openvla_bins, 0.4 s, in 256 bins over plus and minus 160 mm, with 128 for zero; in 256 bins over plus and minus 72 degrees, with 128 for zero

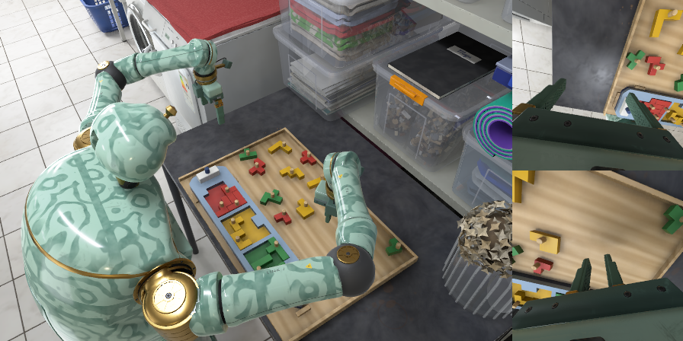R 213 135 1115, 6 67 74, 88 32 -35, 26. L -140 -194 1329, 7 67 74, 51 61 -61, 110. Base. Camera 1014, -7 -67 -74

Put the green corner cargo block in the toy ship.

203 145 106 126 102 99 59 128 128 128 128 128 128 255 128 128 128
